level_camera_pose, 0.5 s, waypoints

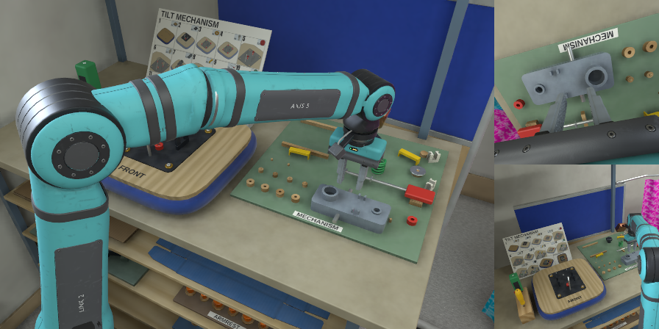R 227 643 738, -1 100 1, -86 -1 50, 34. Base. Camera 739, -1 63 78, 100 1 0
R557661435499600501414499550034 B500500500

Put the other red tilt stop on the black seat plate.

R592670421500600500414500550034
